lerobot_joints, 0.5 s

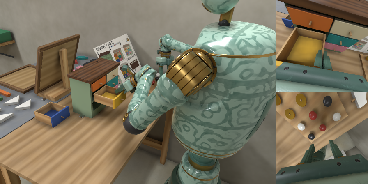R joints 34 47 -26 94 112 -137 -88, 429 -368 118, -12 7 -99, -31 -95 -3, 50. L joints 36 4 -61 99 20 -114 -76, 499 10 138, 76 13 -64, 17 -99 0, 4. Torso joints 415. Base. Camera -166 798 716, 49 -72 -49, -81 -59 5
{"right_j1.pos": 34.1, "right_j2.pos": 47.1, "right_j3.pos": -25.8, "right_j4.pos": 94.1, "right_j5.pos": 112.3, "right_j6.pos": -137.1, "right_j7.pos": -87.9, "right_grip.pos": 45, "left_j1.pos": 35.5, "left_j2.pos": 3.6, "left_j3.pos": -60.6, "left_j4.pos": 99.0, "left_j5.pos": 20.2, "left_j6.pos": -114.2, "left_j7.pos": -75.6, "left_grip.pos": 4, "t1.pos": 415.4, "forward.pos": 0.0, "left.pos": 0.0, "turn_left.pos": 0.0}

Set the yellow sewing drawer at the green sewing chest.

{"right_j1.pos": 34.1, "right_j2.pos": 47.1, "right_j3.pos": -25.8, "right_j4.pos": 94.1, "right_j5.pos": 112.3, "right_j6.pos": -137.1, "right_j7.pos": -87.9, "right_grip.pos": 45, "left_j1.pos": 37.7, "left_j2.pos": 4.0, "left_j3.pos": -60.4, "left_j4.pos": 96.4, "left_j5.pos": 20.7, "left_j6.pos": -111.5, "left_j7.pos": -76.6, "left_grip.pos": 0, "t1.pos": 415.4, "forward.pos": 0.0, "left.pos": 0.1, "turn_left.pos": 0.0}
